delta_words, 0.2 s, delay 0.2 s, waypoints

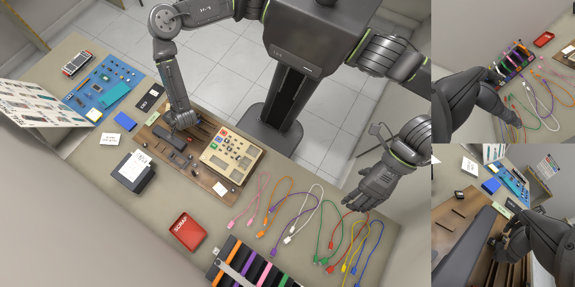R -210 867 412, 0 100 -1, -76 0 65, 14, tips 14 21 90, 14 58 91, 6 37 62, -8 34 56, -18 32 50. L 347 609 105, 0 100 0, 58 0 81, 81, tips 13 10 103, 18 -89 104, 3 -90 105, -11 -90 102, -24 -88 86. Base. Camera 1738, -3 93 36, 100 3 0

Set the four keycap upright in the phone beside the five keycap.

R down 18 tipaway 0 open 2t500499500i500500500m500500499r500500500l500500499 L right 0 B499499500
